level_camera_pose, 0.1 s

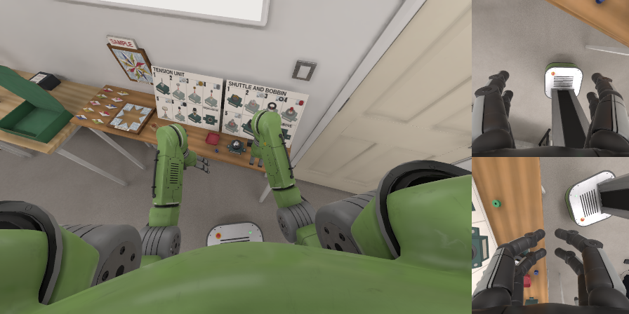R 97 645 330, 0 100 0, -27 0 -96, 14, tips 18 -15 146, 18 15 147, -18 15 146, -18 -15 146. L -203 665 290, 0 100 0, 99 0 10, 126, tips 18 74 147, 18 -74 147, -18 -74 147, -18 74 147. Camera 1647, 0 88 47, 100 0 0
R524661332500600500473500404014t500500500i500500500m500500500r500500500 L449666322500600500599500510126t500500500i500500500m500500500r500500500

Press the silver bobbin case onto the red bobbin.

done
